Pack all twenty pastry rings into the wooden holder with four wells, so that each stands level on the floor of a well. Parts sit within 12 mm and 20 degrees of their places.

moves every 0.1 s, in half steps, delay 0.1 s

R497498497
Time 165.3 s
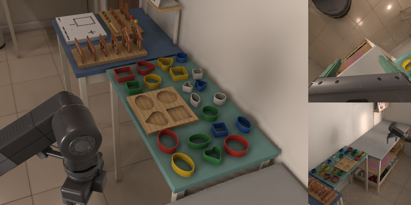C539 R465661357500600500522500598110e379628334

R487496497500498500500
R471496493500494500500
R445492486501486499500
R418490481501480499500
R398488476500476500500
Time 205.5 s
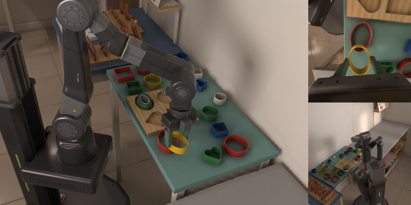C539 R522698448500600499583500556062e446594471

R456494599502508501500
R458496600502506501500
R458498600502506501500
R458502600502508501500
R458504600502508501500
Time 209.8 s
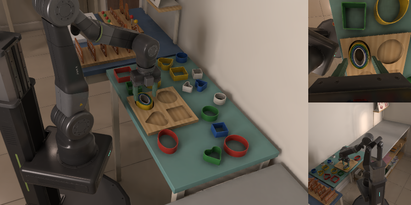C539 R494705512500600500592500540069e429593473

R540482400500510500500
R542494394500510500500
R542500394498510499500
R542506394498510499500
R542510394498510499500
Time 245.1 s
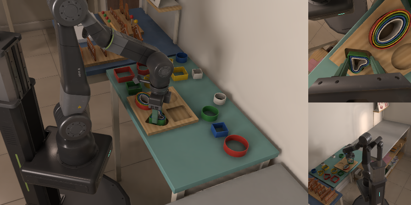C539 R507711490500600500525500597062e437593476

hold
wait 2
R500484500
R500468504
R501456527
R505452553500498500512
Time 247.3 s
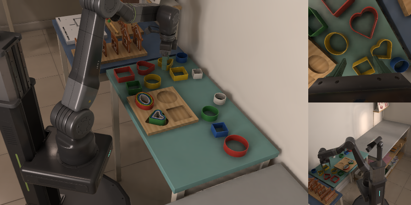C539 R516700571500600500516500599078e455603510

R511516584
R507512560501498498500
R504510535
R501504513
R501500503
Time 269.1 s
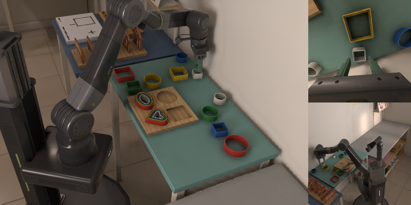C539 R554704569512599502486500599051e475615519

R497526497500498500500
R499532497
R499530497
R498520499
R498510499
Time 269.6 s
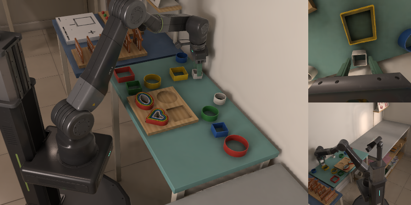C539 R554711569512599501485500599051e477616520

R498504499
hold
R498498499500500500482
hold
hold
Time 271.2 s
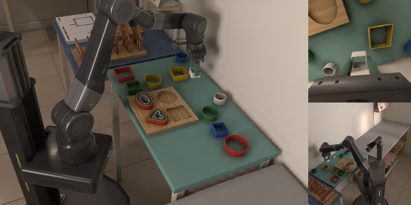C539 R548699551512599503478500598041e468606508

R464490403500490500500
R464492403500490500500
R464496403498490499500
R462500402497490501500
R462502402499490502500
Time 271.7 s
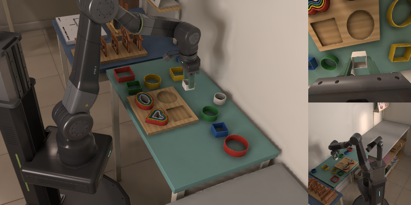C539 R538697525512599504469500595041e456598492

R463506405500490500500
R465510410498490499500
R470512419498492499500
R477512442500494500500
R487510466499496502500
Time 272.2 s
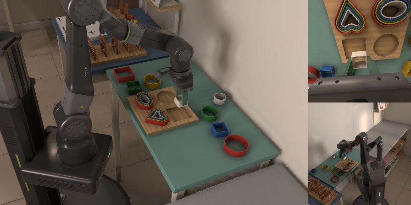C539 R530700501512599505461500592041e446594481

R494506484
R498502495
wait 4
R500500500
hold
hold
hold
R500506500
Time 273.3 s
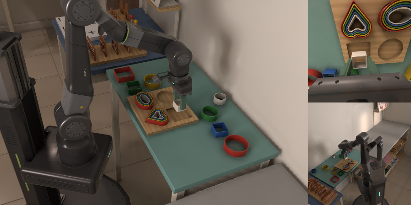C539 R529701498511599505459500591041e446594480

R500516500
R501524498
R501528498
R498530499
R498526499
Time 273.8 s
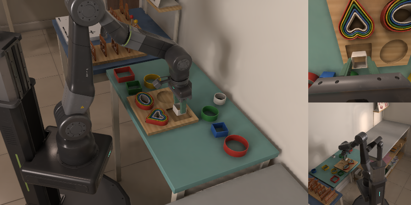C539 R529706498511599505459500591041e449595481

R498518499501500498500
R498512499500500500510
R498504499500500500507
hold
hold
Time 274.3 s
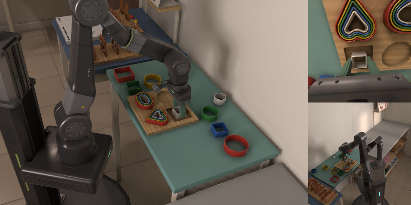C539 R529711498511599505459500591051e451595482

hold
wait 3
R500484500
R503464497
R522448484499504502500
R546444470498508504512
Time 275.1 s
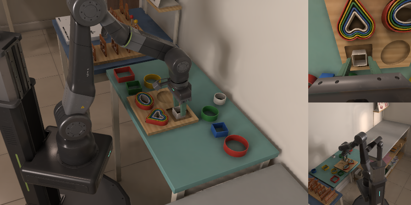C539 R529708498511599505459500591048e449595481

R570460456498510505500
R586480448497512507500
R592498444496514509500
R590506444497514507500
R585514446497512507500
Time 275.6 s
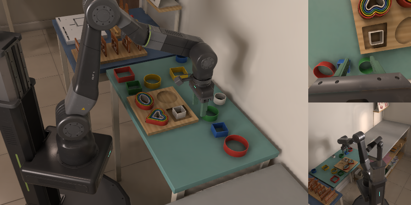C539 R549698487505600502469500595060e463598481

R576520452498512505500
R551522468498508504500
R528518482499504502500
R510510491
hold
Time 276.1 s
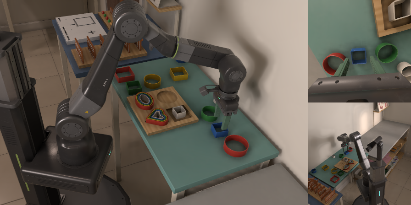C539 R566703477500600500477500597060e482607480

hold
hold
R497512501500502500500
R497526501
R497532501
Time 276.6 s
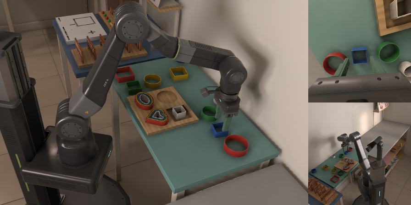C539 R566705476500600500478500598060e483607480

R498530499
R498522499
R496512498
hold
hold
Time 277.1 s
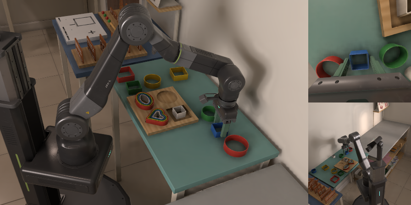C539 R566712476500600500478500598060e485609481

R500498500500500500482
hold
hold
hold
hold
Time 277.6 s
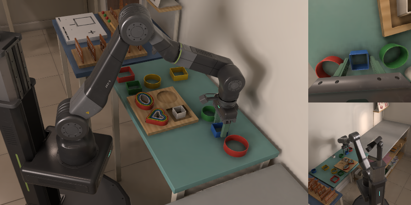C539 R566712476500600500478500598053e486609481

hold
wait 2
R496482500
R493464501
R474444515501496498500
R450438528500492500500
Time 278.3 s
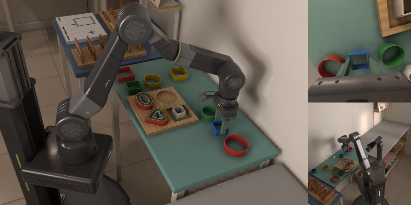C539 R566709476500600500478500598050e484608481

R427446542500490500500
R415466550500488500500
R409484554500486500500
R409494554501486503500
R412506551501486503500
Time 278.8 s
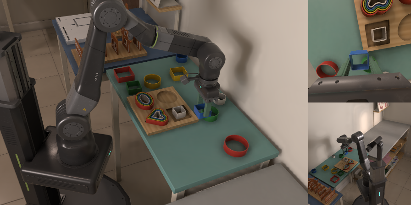C539 R547698488501600500468501595050e463598482

R422514544500488500500
R444516532500492500500
R468514519502496501500
R486508507502498501500
hold
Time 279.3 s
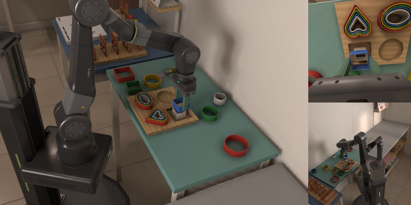C539 R529701498500600500460500592050e451595482

R498500499
hold
hold
R502506501500502500500
R504512502500504500500
R502516501
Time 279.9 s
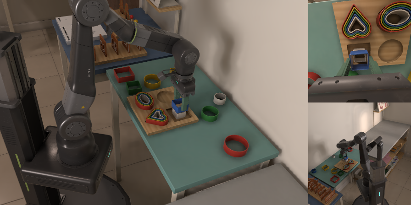C539 R529702498500600500461500592050e451595482

R501516498
R499518497
R500526500
R500530500
R498524499
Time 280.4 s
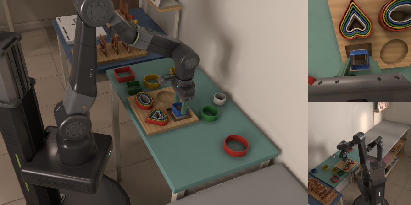C539 R530708498500600500461500592050e455596483

R499518497
R501512498500500500510
R500506500500500500507
hold
hold
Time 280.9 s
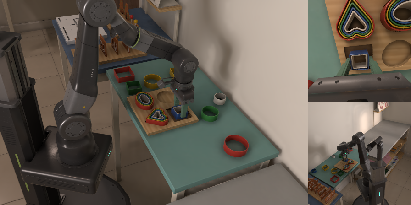C539 R529711498500600500461500592051e457597484

hold
hold
hold
hold
R498482499
R496464500
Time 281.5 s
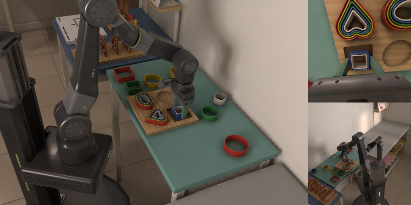C539 R530712498500600500461500592057e457597485

R481450513
R463444530500502500512
R442456547500504500500
R429476558500504500500
R423488565500504500500
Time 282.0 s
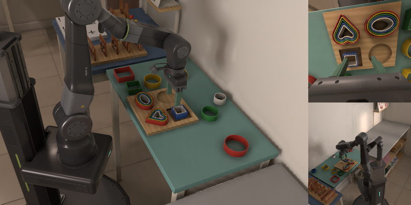C539 R520699506500600500463500593069e446594481

R421494566502504501500
R421500566502504501500
R423504566502504501500
R422508568501504503500
R423510566501504503500
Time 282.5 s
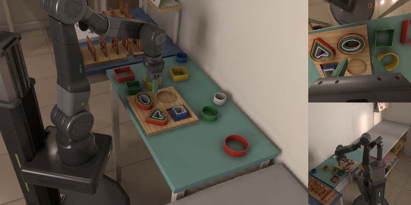C539 R499699524501600500466500594069e434593478

R427516562502504501500
R435520554502504501500
R453520538
R472516523
R489508510
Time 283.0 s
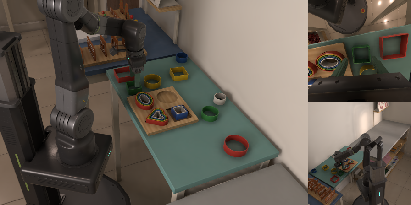C539 R483703537501600500469500595069e432593479

hold
hold
R501500498500502500500
hold
R501508498
R501520498
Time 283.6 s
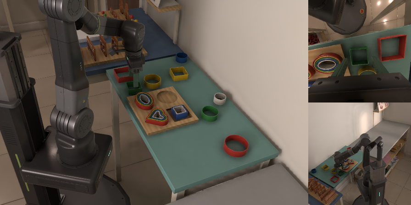C539 R481704538500600500470500595069e433593480

R501530498
R501534498
R501528498
R499518497
R499508497
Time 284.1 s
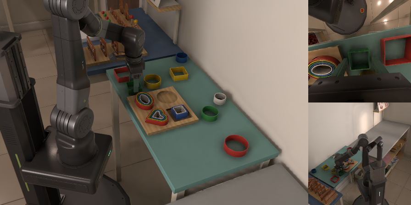C539 R482711538500600500470500595069e435593484

hold
R500500500
R500500500500500500482
hold
hold
hold
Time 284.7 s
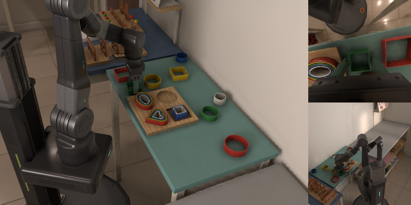C539 R481712538500600500470500595066e436593485

hold
hold
hold
R501498498500500500490
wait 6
R499484497
R502466496
R518450484
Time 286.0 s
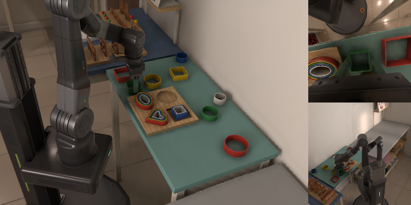C539 R482711538500600500470500595059e435593484

R537442466500498500500
R555452450500496500500
R569468438500496500500
R576482433500496500500
R576488433498494499500
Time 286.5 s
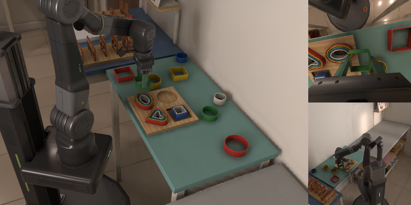C539 R493699529500600501468499595059e432593477

R576494433498494499500
R578498432498494499500
R576504431498494499500
R576508433498494499500
R572512436499496497500
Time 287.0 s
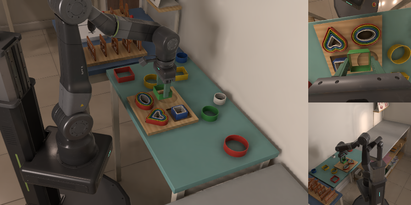C539 R514697511499600501463499593059e440593480

R563516442499496497500
R545516458498496499500
R528514475
R514508489
hold
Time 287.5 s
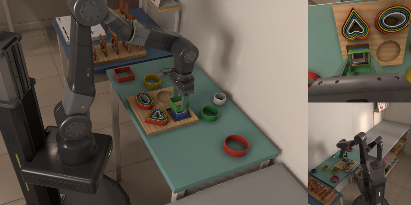C539 R528701498499600500460500591059e451595482

hold
hold
R498508499
R498516499
R498524499
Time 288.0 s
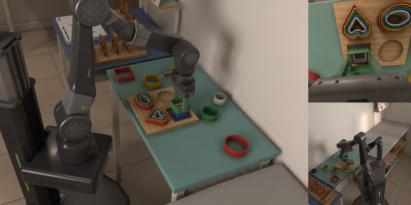C539 R529703498500600500460500591059e451595482

R498528499
R498528499
R498526499
R498518499
R500510500501502498510
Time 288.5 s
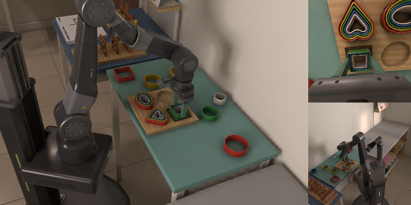C539 R529710498500600500460500591059e455596484

R498504499500502500507
R498502499500500500500
hold
hold
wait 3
R498482499
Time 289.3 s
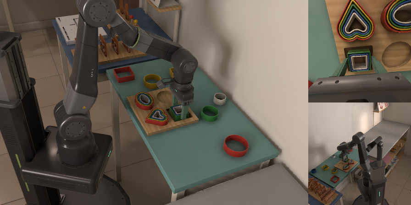C539 R529711498500600500460500592066e456597484

R498464504
R501450529500502500500
R504446561500502500512
R505460588500504500500
R505478603500506500500
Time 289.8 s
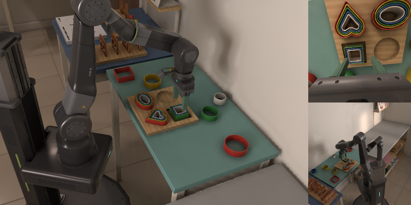C539 R529701505500600500461500592066e452596484

R506490610500506500500
R507496612502506501500
R507500612502506501500
R505502612502506501500
R506506610500506500500
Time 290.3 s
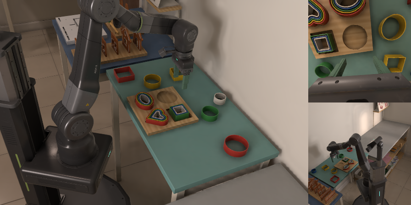C539 R531698534500600500466500594078e457599495

R507510608501506498500
R505516603503506499500
R504518591502504501500
R504518565
R503514538503502499500
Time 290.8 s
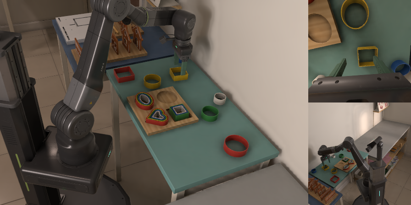C539 R532702563500600499471501596078e464606512

R500508515
hold
R499498497500500500500
hold
hold
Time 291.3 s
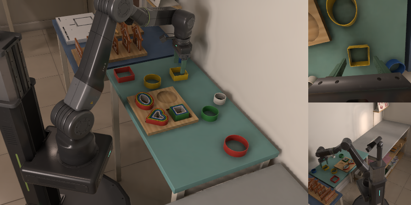C539 R532704568500600500472500596078e466608515

hold
hold
hold
R499498497
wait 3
R499512497
R497526497
R497534497
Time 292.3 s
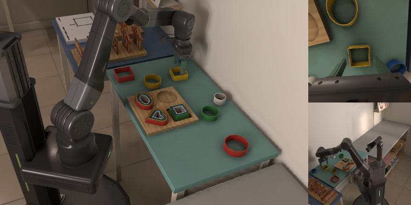C539 R532706568500600500472500596078e466609515

R498532499
R498522499
R498512499
R499504497
hold
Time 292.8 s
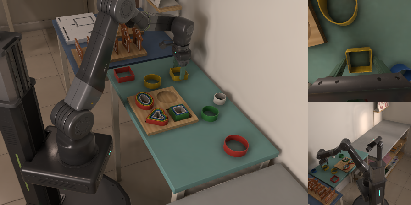C539 R532712568500600500472500596078e468610517

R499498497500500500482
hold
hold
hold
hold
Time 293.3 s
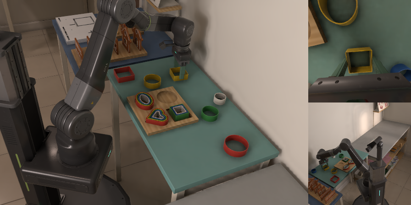C539 R532712568500600500472500596068e468610517

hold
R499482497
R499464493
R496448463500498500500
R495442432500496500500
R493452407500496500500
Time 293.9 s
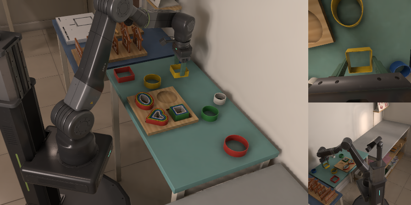C539 R532704563500600500471500596069e466608514

R493468396500494500500
R493480392500494500500
R492486389500494500500
R490492389498494499500
R490496389498494499500
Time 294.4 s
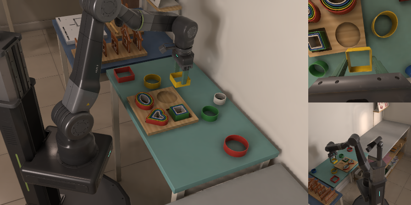C539 R531697534500600501466499594068e458599496

R492500389497494501500
R494504390499494502500
R493510396500494500500
R494514405498496499500
R495514432498496499500
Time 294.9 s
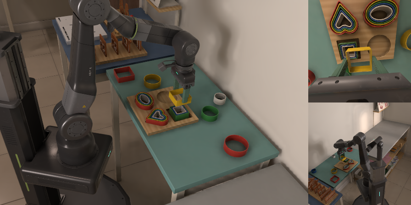C539 R529699506500600501461499592068e451596484

R496512459
R497506481
hold
hold
R500500500
hold
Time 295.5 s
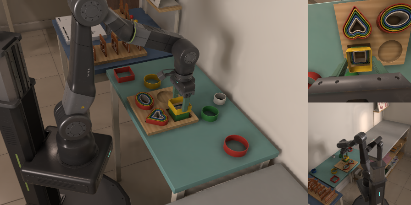C539 R529701498500600500459500591068e451595482

hold
hold
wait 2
R507502503
R516504507500502500500
R513510506
